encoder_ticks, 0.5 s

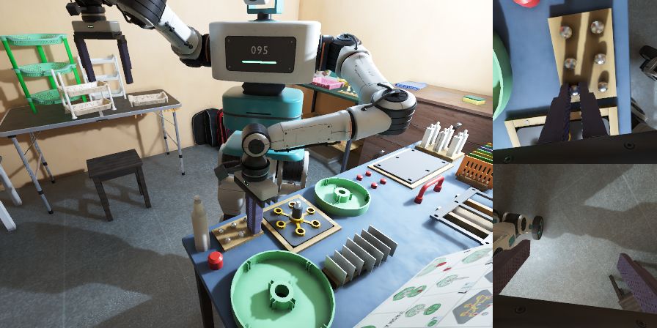R joints 113 -5 67 122 57 98 56, 183 -487 341, 0 0 -100, 0 -100 0, 128. L joints 74 19 -95 94 -106 81 30, 425 42 23, 0 0 -100, -73 -69 0, 13. Torso joints 395. Base. Camera 927 127 517, -85 -18 -50, -21 98 0
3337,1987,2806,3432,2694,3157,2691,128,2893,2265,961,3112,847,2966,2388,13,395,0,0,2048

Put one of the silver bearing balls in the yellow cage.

3337,1986,2806,3433,2693,3158,2691,128,2914,2306,974,3168,862,2986,2398,7,395,0,0,2048
